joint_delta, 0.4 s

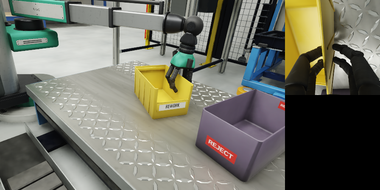R joints 71 208 208 -5 -95 -46, 315 -833 63, -12 6 -99, 89 -43 -13, 2, tips 18 -11 146, 18 7 146, -18 7 146, -18 -11 147. Torso joints 227. Camera -327 -1250 393, 65 62 -45, 71 -70 6

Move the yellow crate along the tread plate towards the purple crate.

R500500500500500500528t500488500i500516500m500515500r500488500
